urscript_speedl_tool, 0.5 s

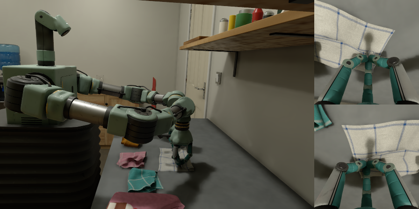R 114 417 843, 1 100 0, 60 -1 80, 0, tips 0 -9 144, 6 4 143, -5 3 143. L 114 417 1007, 6 100 -1, -73 5 68, 3, tips 0 13 144, 6 0 147, -9 1 147. Base. Camera 443, 1 20 98, 100 -4 0

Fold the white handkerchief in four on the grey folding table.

speedl(in_tool([0.005, -0.003, -0.001, -0.01, 0.01, 0.01]), a=5) # right
rq_move(255) # right
set_thumb([0.000, 0.000, 0.000]) # right
set_index([0.000, 0.000, 0.000]) # right
set_middle([0.000, 0.000, 0.000]) # right
speedl(in_tool([0.003, 0.004, -0.001, 0.00, 0.00, 0.00]), a=5) # left
rq_move(236) # left
set_thumb([0.000, 0.000, 0.000]) # left
set_index([0.000, 0.000, 0.000]) # left
set_middle([0.000, 0.000, 0.000]) # left
set_base([0.000, 0.000, 0.000])
